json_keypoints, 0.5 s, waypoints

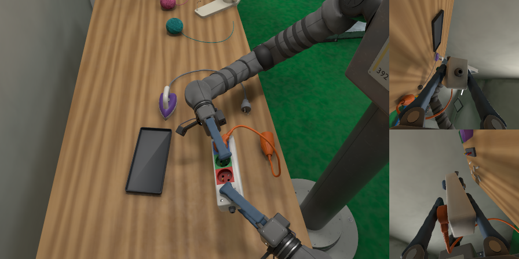R 536 -58 170, 9 100 0, -25 2 -97, 57. L 571 31 163, 31 -95 -6, 25 2 97, 42. Camera 764 289 845, -22 -56 -80, -92 39 -1
{"right": {"points": [524.7, -178.0, 170.6, 545.5, -59.2, 207.2, 526.1, -57.7, 132.9]}, "left": {"points": [533.6, 144.5, 169.4, 578.5, 31.3, 192.8, 563.2, 29.9, 132.5]}}

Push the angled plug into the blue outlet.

{"right": {"points": [521.9, -178.0, 159.4, 538.7, -60.0, 181.2, 530.6, -57.5, 150.4]}, "left": {"points": [533.9, 143.9, 171.4, 579.1, 32.1, 194.0, 565.7, 28.5, 144.1]}}
